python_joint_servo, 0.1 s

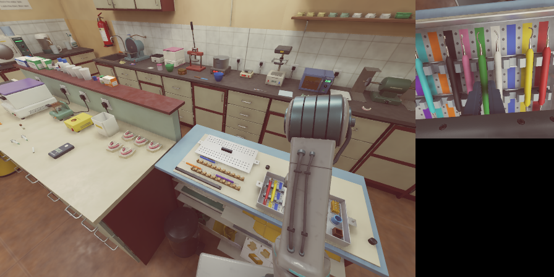R joints -6 34 -31 121 33 33 -31, 463 -143 49, 0 0 -100, 30 95 0, 10. Torso joints 554. Base. Camera 7 165 725, 75 14 -64, 18 -98 0
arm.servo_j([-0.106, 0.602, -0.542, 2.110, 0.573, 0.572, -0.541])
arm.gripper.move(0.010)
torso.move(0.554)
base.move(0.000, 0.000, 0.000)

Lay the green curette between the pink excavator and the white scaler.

arm.servo_j([-0.098, 0.609, -0.533, 2.112, 0.580, 0.562, -0.548])
arm.gripper.move(0.000)
